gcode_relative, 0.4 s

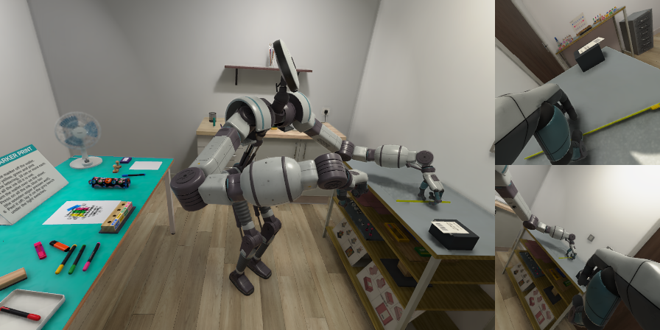R 637 -223 360, 9 36 -93, 24 90 37, 12, tips 24 35 133, 26 81 135, 9 54 93. L 820 520 111, 5 -4 -100, -81 58 -6, 12, tips 24 -35 133, 26 -81 135, 9 -54 92. Base. Camera 852 -1020 810, -62 67 -42, 72 69 5

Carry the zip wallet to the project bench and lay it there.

T2 G91 G1 X14.6 Y-13.9 Z27.7 A-0.3 B-0.4 C0.0 S11.9
